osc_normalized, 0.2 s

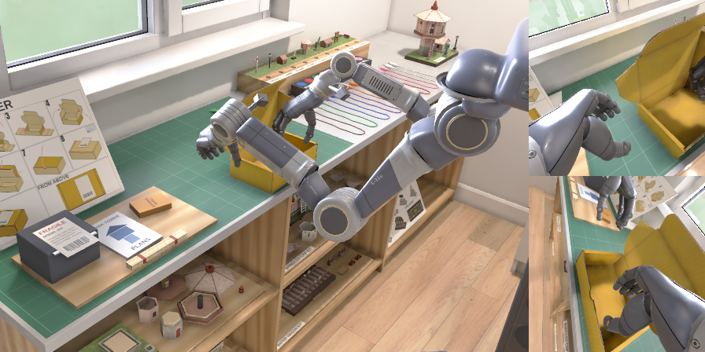R 589 -36 858, 1 0 -100, 65 76 0, 49, tips 15 15 124, 21 79 125, 4 79 125, -12 80 122, -27 82 109. L 636 183 874, 0 -42 -91, -98 17 -7, 53, tips 14 -13 125, 21 -81 126, 4 -81 125, -13 -81 122, -28 -83 110. Base. Camera -199 1167 1572, 51 -70 -50, -78 -62 6

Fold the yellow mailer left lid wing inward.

[0.058, -0.019, -0.192, -0.001, 0.005, 0.132, -0.02, 0.000, 0.000, 0.000, 0.000, 0.000, 0.000, 0.000, 0.000, 0.000, 0.000, 0.000, 0.000, 0.000, 0.000, 0.000, 0.066, -0.005, -0.003, -0.001, 0.001, 0.012, -0.11, 0.000, 0.000, 0.000, 0.000, 0.000, 0.000, 0.000, 0.000, 0.000, 0.000, 0.000, 0.000, 0.000, 0.000, 0.000, 0.000, 0.000, 0.000]
